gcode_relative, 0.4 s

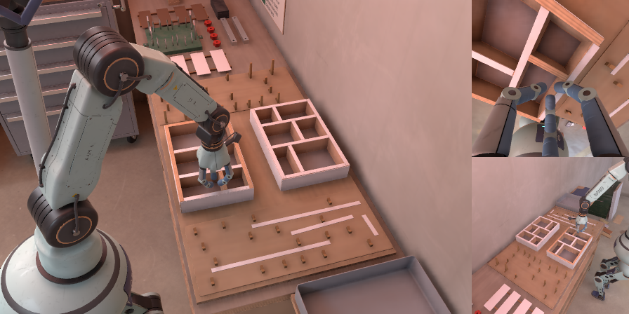R 350 163 96, 1 2 -100, -2 -100 -2, 15, tips 0 -15 146, 14 8 147, -13 8 147. Base. Camera 197 -683 1079, 17 67 -72, 97 -25 0

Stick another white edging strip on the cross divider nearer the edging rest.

G91 G1 X-0.5 Y-15.9 Z-11.3 A-0.2 B0.1 C0.0 S14.6
